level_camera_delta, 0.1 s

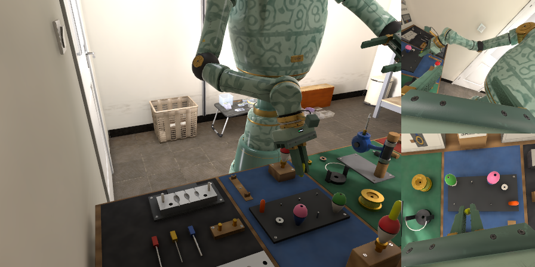R 267 414 574, 23 89 -38, -86 0 -51, 11. L 525 165 801, -98 20 -3, -12 -42 90, 110. Base. Camera 1337, -1 47 89, 100 1 0

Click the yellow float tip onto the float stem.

R495460540500496501489 L500500500500500500500
